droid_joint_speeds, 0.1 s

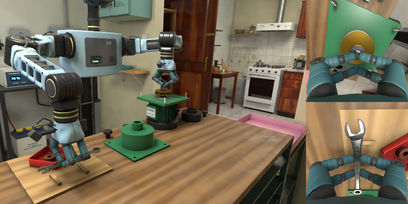R joints 85 51 -101 54 -84 76 7, 564 -444 928, 0 0 -100, -100 6 0, 8, tips 19 -12 108, 19 12 108, -19 12 108, -19 -11 108. L joints 97 36 -90 102 -84 92 -100, 461 106 1060, 0 0 -100, -97 -25 0, 5, tips 18 11 107, 19 -10 108, -19 -7 108, -19 6 108. Torso joints 752. Base. Camera 1072 -701 1253, -63 74 -25, 76 65 3

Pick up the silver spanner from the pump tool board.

[0.00, 0.01, 0.00, 0.01, 0.00, 0.00, 0.01, 1.00, 0.000, 0.000, 0.000, 0.000, 0.000, 0.000, 0.000, 0.000, 0.000, 0.000, 0.000, 0.000, -0.08, -0.12, 0.08, -0.19, -0.07, 0.05, -2.28, 0.99, 0.000, 0.000, 0.000, 0.000, 0.000, 0.000, 0.000, 0.000, 0.000, 0.000, 0.000, 0.000, 0.000, 0.000, 0.000, 0.00]
